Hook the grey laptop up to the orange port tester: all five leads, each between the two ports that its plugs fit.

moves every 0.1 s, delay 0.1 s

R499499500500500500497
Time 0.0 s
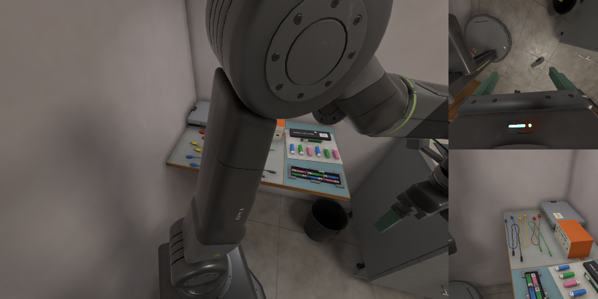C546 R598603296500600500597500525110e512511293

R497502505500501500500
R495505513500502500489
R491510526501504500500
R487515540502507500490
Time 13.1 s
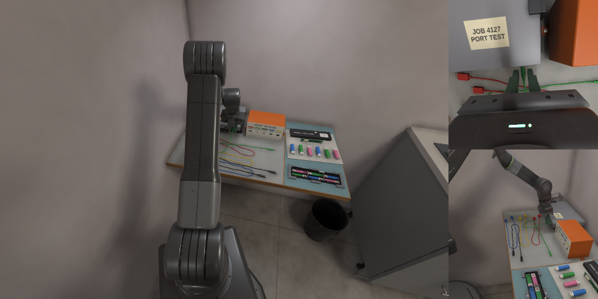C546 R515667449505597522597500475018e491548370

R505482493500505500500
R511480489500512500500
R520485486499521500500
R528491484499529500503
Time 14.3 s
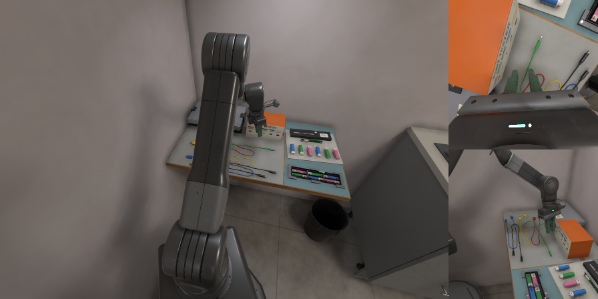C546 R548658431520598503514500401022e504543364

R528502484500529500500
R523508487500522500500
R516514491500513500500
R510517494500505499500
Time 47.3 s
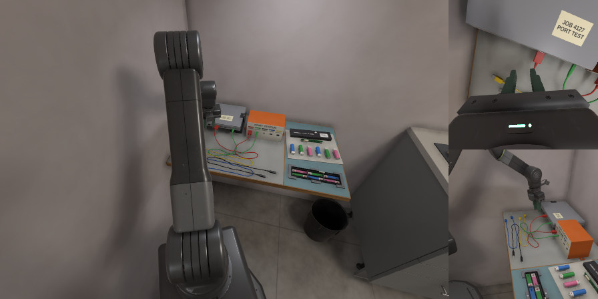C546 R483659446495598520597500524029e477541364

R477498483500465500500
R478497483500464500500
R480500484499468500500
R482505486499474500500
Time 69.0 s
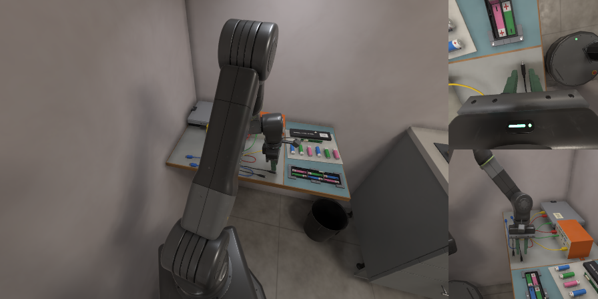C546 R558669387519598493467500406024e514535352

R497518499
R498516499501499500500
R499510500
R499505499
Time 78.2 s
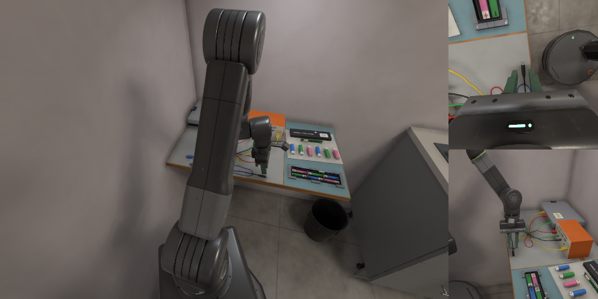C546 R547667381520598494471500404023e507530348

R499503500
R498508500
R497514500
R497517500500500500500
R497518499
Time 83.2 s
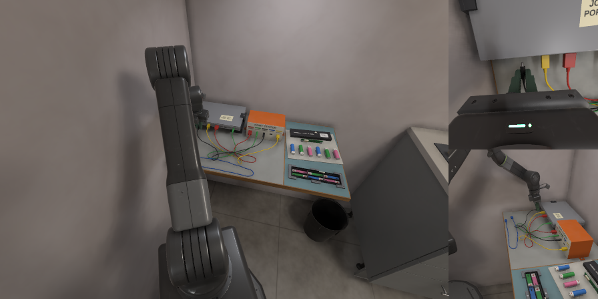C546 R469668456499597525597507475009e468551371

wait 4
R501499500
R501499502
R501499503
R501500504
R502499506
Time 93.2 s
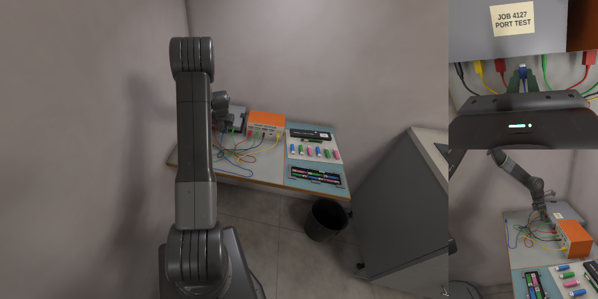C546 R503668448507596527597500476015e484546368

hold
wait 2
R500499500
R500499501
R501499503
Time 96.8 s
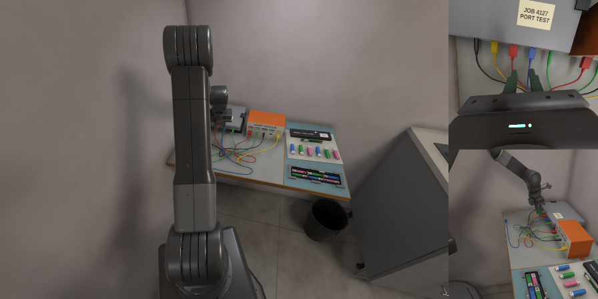C546 R496659441498596527600500506025e484538362

R474498462498466500500
R474498461498465499500
R473498461499465499504
R474498461499465499500
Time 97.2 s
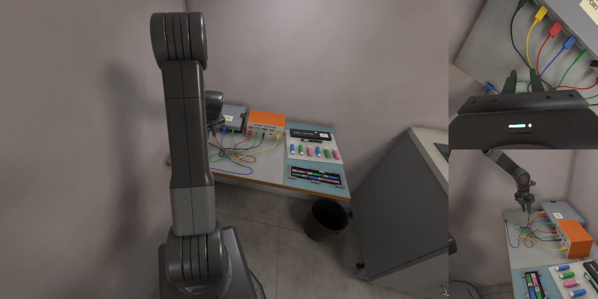C546 R484658425487597520583500555029e481532354

R475498461498465499500
R475498461498465499500
R477501464499469499500
R481505470500475499500
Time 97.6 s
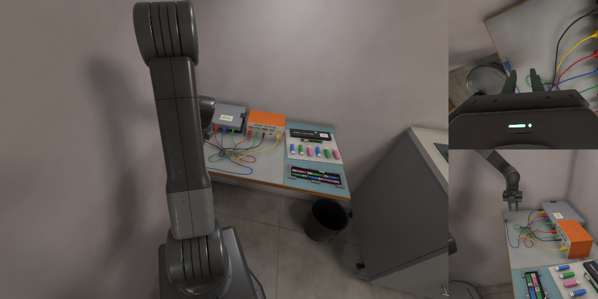C546 R473658408481598510544500590029e478527347

R486511478500483500500
R491517486499492500500
R496517491499497500500
R498513495
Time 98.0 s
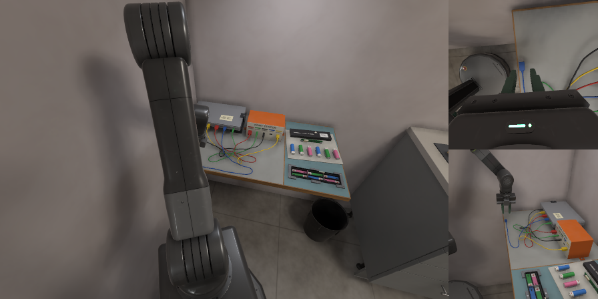C546 R468664399480598504523500597029e474527347

R499507497
R500503499
hold
hold
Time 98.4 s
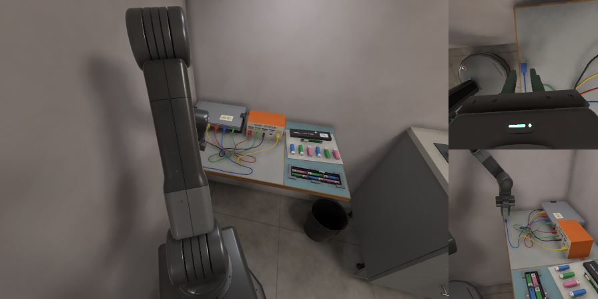C546 R467667399480598504523500597029e473529349

hold
R500503499
R500508499
R500514500500501500500
R500518500
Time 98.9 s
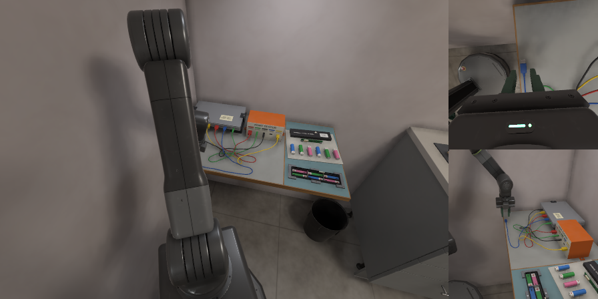C546 R467669399480598505523500597029e473530351

R500518500500501500500
R500515499
R500510499
R500506499
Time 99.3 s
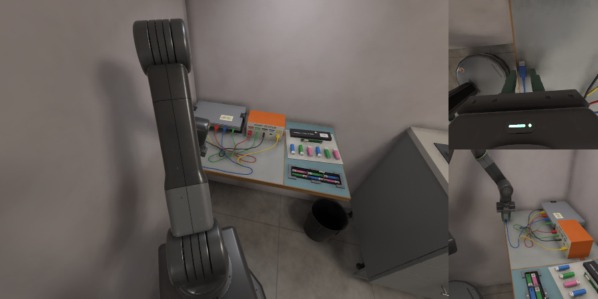C546 R467678399480598504525501597029e472536357

hold
hold
R500499499501500500471
hold
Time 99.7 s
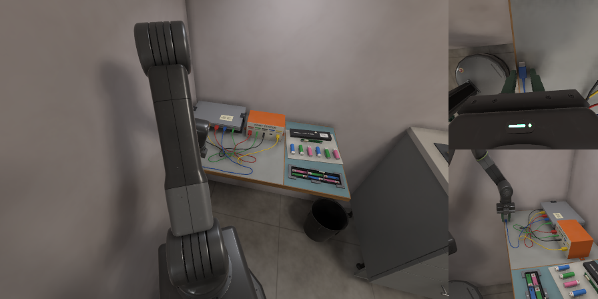C546 R467678399480598505525500597029e472536358

hold
hold
hold
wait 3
R501494499
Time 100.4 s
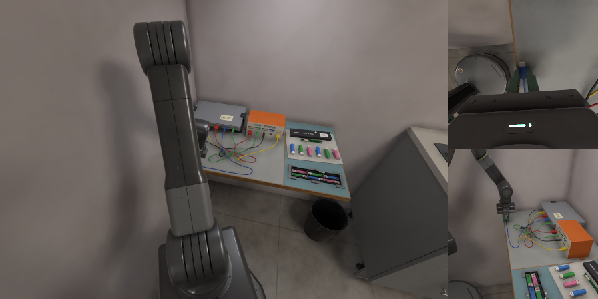C546 R467678399480598505525500597015e472536357

R501487499500501500500
R503476500500502500500
R508468502500504500500
R519464505500511500500
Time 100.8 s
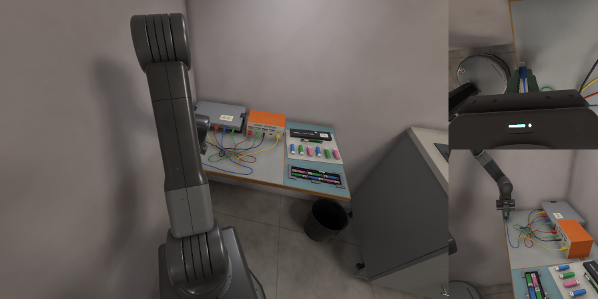C546 R468670399480598506527500596015e473532353

R531463508500517500500
R540463510500522500500
R547465512500526500500
R551471514500527500500
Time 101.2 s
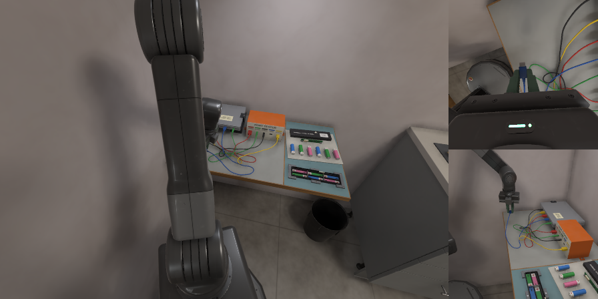C546 R483654403482598511553500585015e481524342

R553478514500527500500
R556486515500527500500
R558494516500527499500
R559500516500527499500
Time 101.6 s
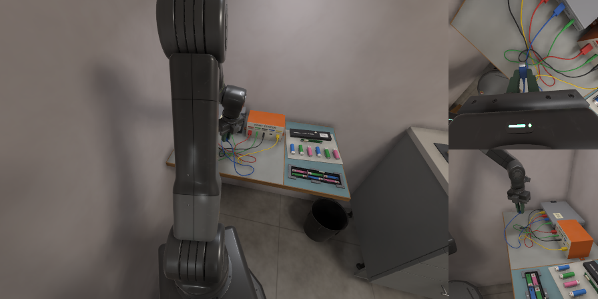C546 R507646410487598517583501556015e491521339

R559503516501527499500
R558508515501527500500
R556515515501527500500
R554522515500527499500
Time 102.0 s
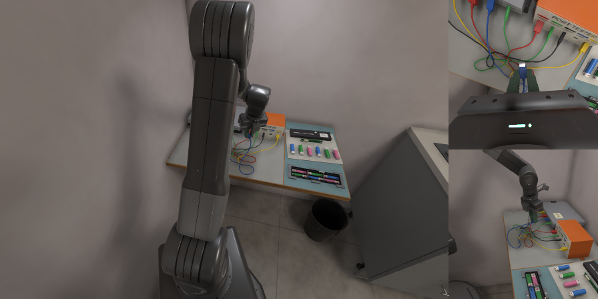C546 R534649417495598521599501517015e502526345

R551525515500526499500
R544526515501522499500
R535525516501516499500
R523522517501508499500
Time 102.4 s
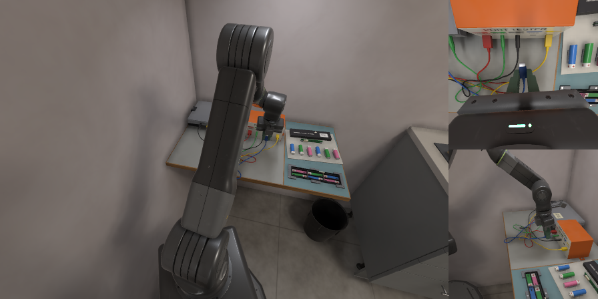C546 R555660424504598521598500480015e513537355

R513518516500503499500
R507512514
R503506511
R501502507
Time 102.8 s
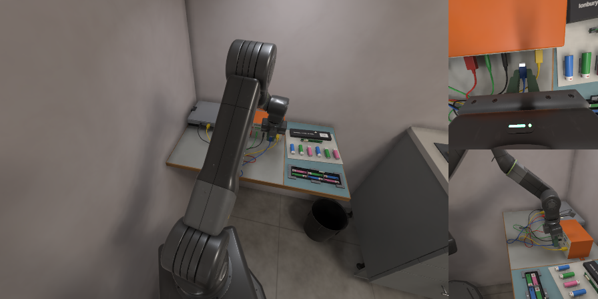C546 R561667431506598521597500475015e518546363

R500500504
R500499502
hold
hold
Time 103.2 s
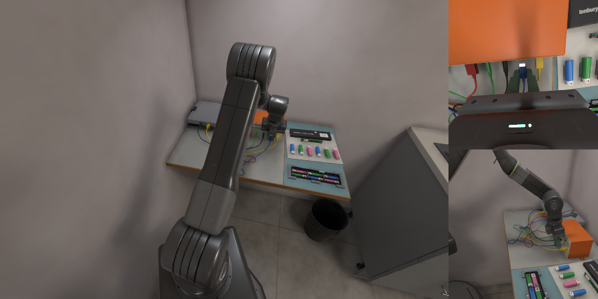C546 R562668433506598521597500475015e518548364

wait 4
R499498499
hold
hold
R499499499
hold
hold
hold
R500499501
R500499503
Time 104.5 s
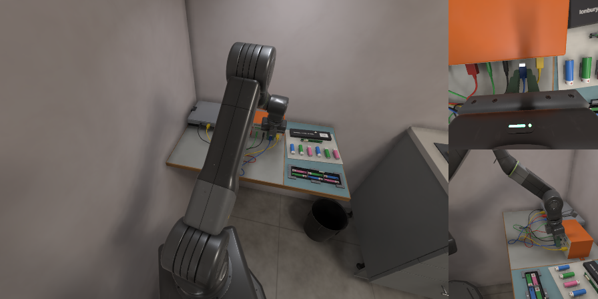C546 R562668433506598521597500475015e518548364

R501499505
R501499507
R501499508
R502499509
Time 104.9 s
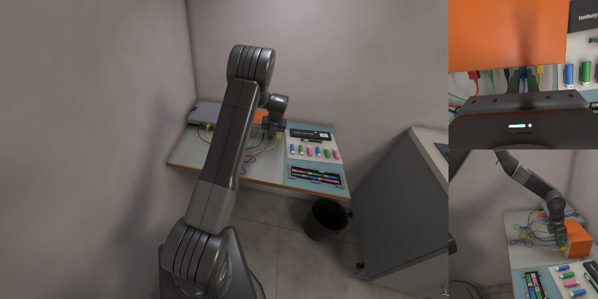C546 R562668436506598521597500475015e518550366

R502499511501500500500
R503499512
R503499513
hold
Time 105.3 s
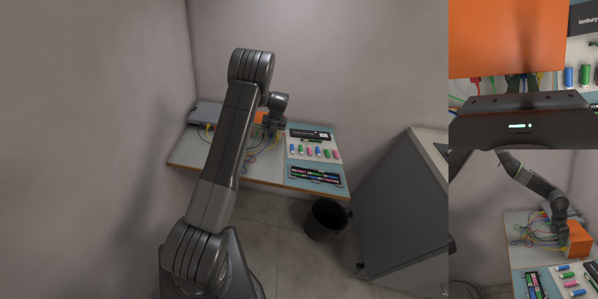C546 R563667438505598519597500475015e519552368

R501499507
R500499504
R499499500
R499499498
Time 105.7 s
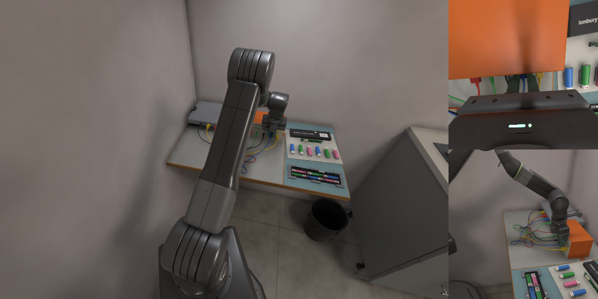C546 R563667438505598520597500475015e519552367

R498499496
hold
hold
R498499497500500500510
hold
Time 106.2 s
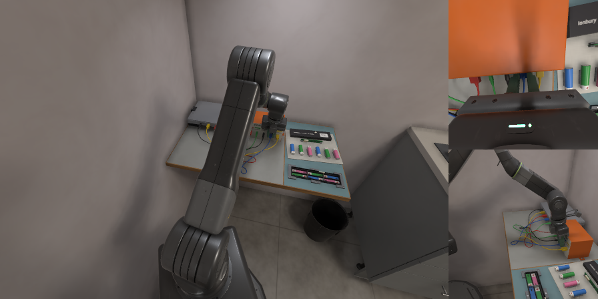C546 R563668437506597522597500475015e518551366

hold
R499498497
hold
R499494498
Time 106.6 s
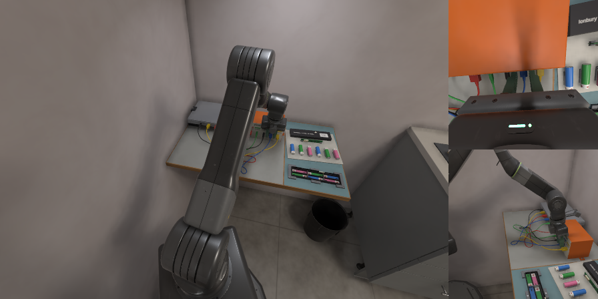C546 R562668437506597522597500475025e518550366

R498488496500500501503
R495477494499500501500
R491468491497500500509
R485461490495500501500
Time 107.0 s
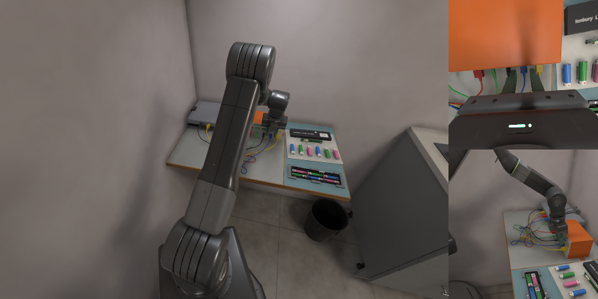C546 R562662436505598521597500475028e517547363

R479458489494500502511
R476456489492500502500
R474456488491500502509
R475458489492500502500
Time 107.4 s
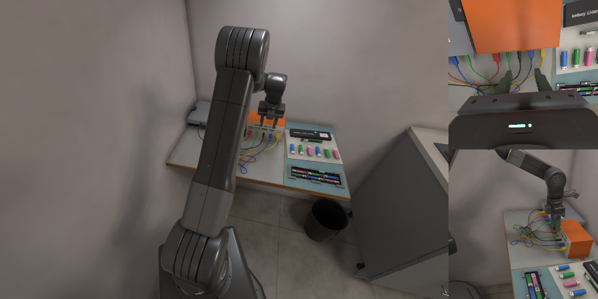C546 R553644431503599512597500475048e511537357

R478462489493500502503
R483471492494500501500
R489481495496500501500
R494492497
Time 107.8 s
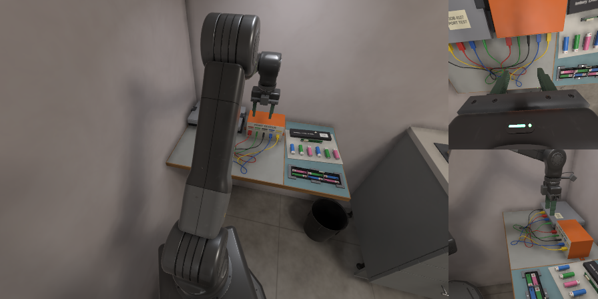C546 R544628428501600501597500475060e505531351

hold
hold
R500499499
hold
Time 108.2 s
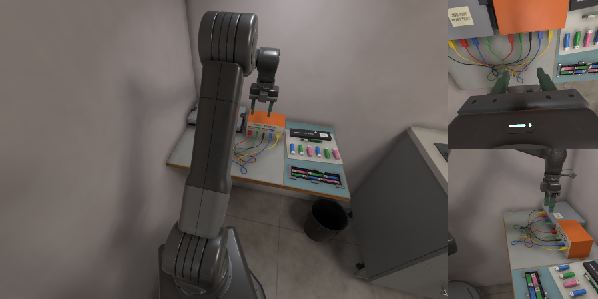C546 R543626427500600500597500475060e504531351

hold
hold
hold
hold
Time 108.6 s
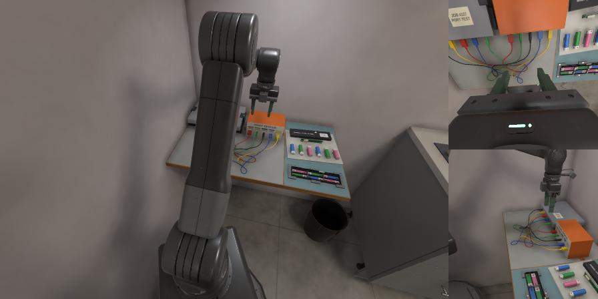C546 R543626427500600500597500475060e505531351

hold
hold
hold
hold
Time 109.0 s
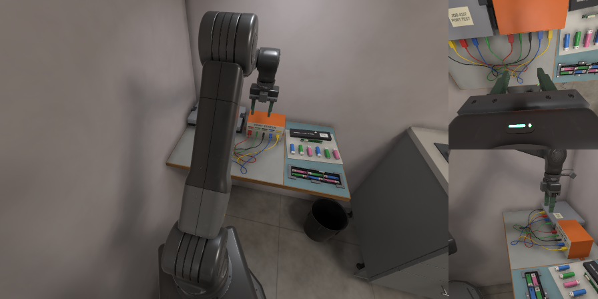C546 R543626427500600500597500475060e505531351

done
